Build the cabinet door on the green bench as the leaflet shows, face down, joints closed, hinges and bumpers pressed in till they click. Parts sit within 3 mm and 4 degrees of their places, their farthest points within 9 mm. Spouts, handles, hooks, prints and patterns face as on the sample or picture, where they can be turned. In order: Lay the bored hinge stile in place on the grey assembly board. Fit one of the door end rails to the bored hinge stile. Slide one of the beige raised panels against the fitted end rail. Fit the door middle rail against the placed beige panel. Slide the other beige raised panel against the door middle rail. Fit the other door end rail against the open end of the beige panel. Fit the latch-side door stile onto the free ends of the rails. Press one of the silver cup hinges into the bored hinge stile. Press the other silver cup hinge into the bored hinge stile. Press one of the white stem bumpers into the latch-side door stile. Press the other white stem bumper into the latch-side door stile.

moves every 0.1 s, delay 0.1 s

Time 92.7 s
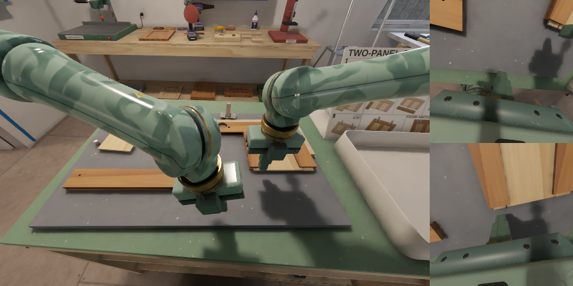C547 R537587313500600499600500500000e604511293 L509584285526597500597474500000e427512301 E500547

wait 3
B500502504
B501507516
R498500500 B502514534
R497500500 B503522551
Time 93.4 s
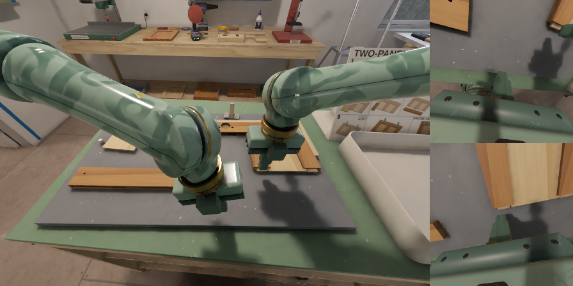C547 R537587313499600499600501500000e603511293 L509584285526597500597474500000e426512301 E500547

R497500500 B504527562
B504530568
B504529569
B503527563
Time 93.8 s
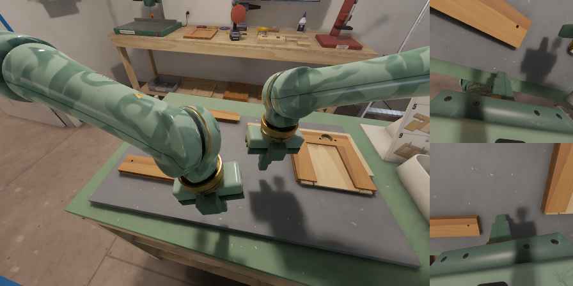C547 R537587313500600499600500500000e604511293 L509584285526597500597474500000e427512301 E500547

B503523552
B502516537
B501508520
hold
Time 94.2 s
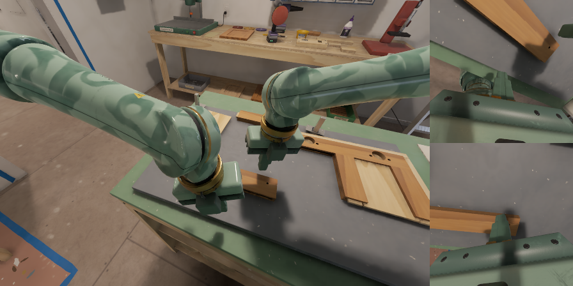C547 R537587313500600499600500500000e604511293 L510584285526596500596474500000e428512301 E500547

hold
hold
hold
hold
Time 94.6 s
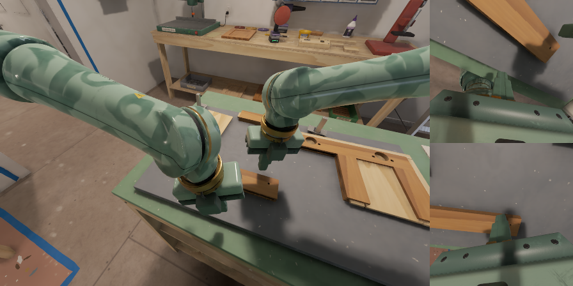C547 R537587313500600499600500500000e604511293 L509584285526597500597474500000e427512301 E500547

hold
R499493503500498500500 L499496505501501500500
R496488508501494501500 L496492512502502500500
R490487523502484502500 L492492527504504499500
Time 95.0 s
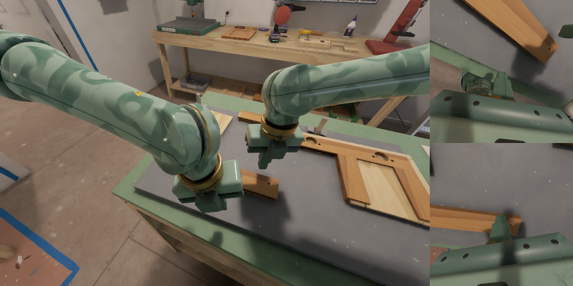C547 R536585315499600500600501504000e603511293 L509583288526597501597474499000e426512301 E500547

R485491537502474503500 L489495542505506498500
R481495548503467503500 L486498554507508498500
R479498551504465503500 L485499558508509499500
R479499551505464503500 L485499558508509499500
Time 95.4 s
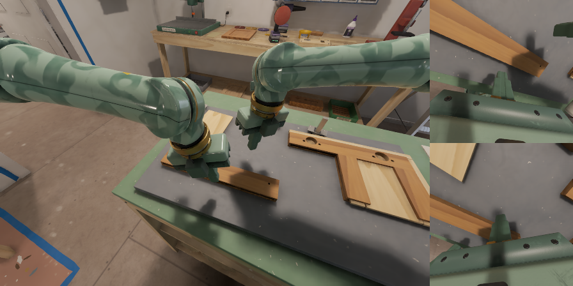C547 R529582332494600502589504545000e596517299 L504582308529596506595472486000e417517299 E500547

R479500550506464503500 L485499558508508499500
R480500549506466503500 L484500559509508499500
R481500546506469503500 L484500559509508499500
R486500535505476502500 L485500559509509499500
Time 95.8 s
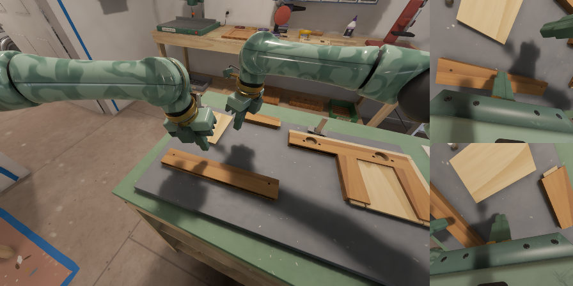C547 R520582353488599504557504582000e584527305 L497582333531594513592474472000e413524299 E500547

R491500523505484501500 L485499559509508499500
R496500512503492501500 L485499559510508499500
R498501504 L486498558510508499500
R500501500501500500500 L487499555509507500500
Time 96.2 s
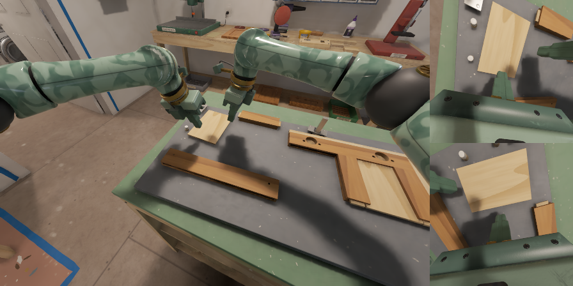C547 R518582359485599506544501590000e579530306 L490582357534592521587477457000e415531301 E500547

L488499550508506500500
L492499537506504500500
L495499523505502500500
L498500511503501500500
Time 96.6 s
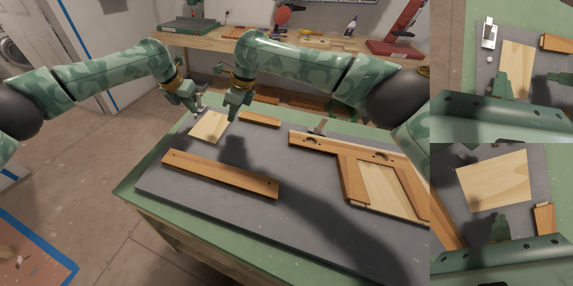C547 R518583359486599506544501590000e579530306 L486582373536590526584481450000e421535303 E500547

hold
L501500500
hold
hold
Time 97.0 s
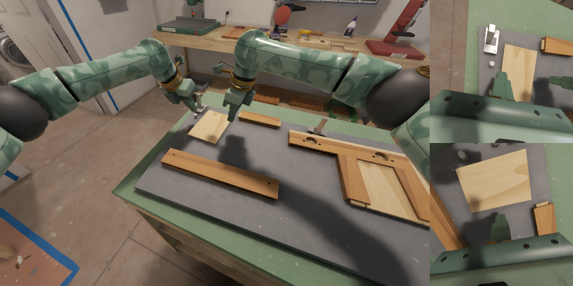C547 R518583359486599506544501590000e579530306 L486582374536590526584481450000e421535303 E500547

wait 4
R500498499
hold
hold
hold
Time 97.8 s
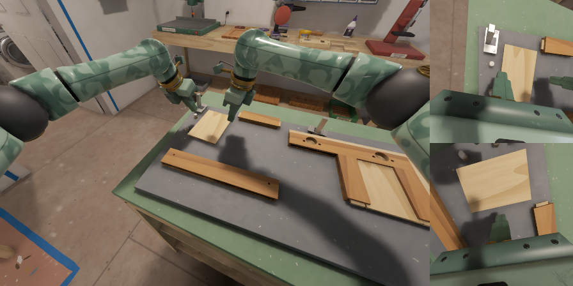C547 R518582359486599506544501590000e579530306 L486582374536589526584481450000e421535303 E500547

R499507500 L499505500
R498514500 L499512500
R498521499 L499520500
R499522499 L499523500
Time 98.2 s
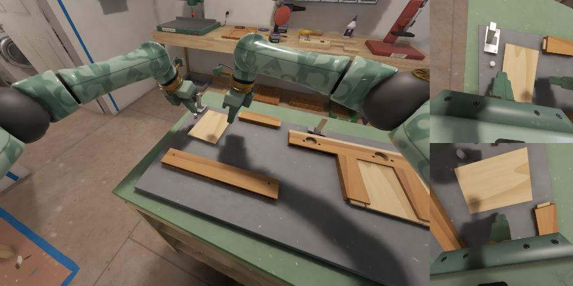C547 R517586359486599506544501590000e578533306 L485586375536589526584481450000e421538303 E500547

R499521499 L499521500
R500517499 L500516500
R500514499 L500513499
R500511499 L501511499
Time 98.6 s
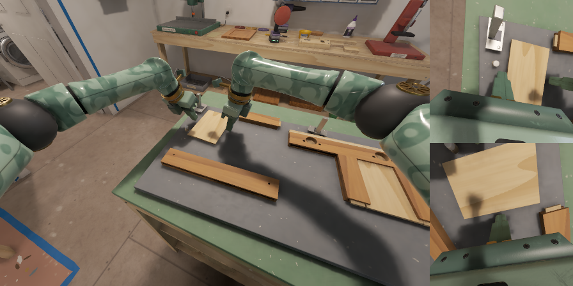C547 R517595359486599506544501590000e578537306 L485594375536590526584481450000e421542303 E500547

R497507501 L502506498
R495502502 L505501497
R493500503 L508501496
R492500503 L509501495
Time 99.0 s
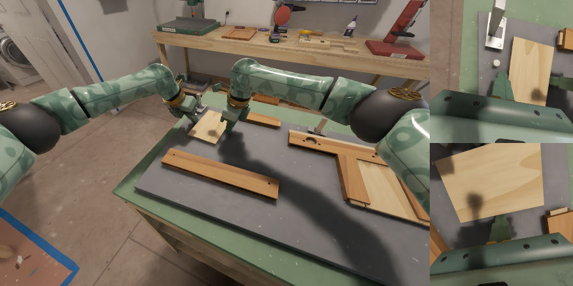C547 R516597360486599506544501590000e576538307 L486596374536590527584481450000e422543303 E500547

R494500502500500500500 L508501496
hold
hold
R495495501 L507496496
